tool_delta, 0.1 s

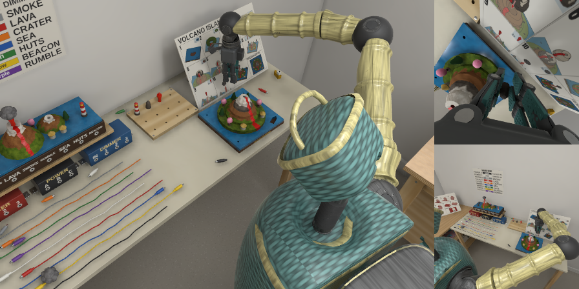R 122 1072 1274, 8 100 -3, 32 0 95, 19. Base. Camera 1204, 5 76 65, 100 -6 0

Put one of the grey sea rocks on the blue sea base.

R481527516501501519494 B500500500
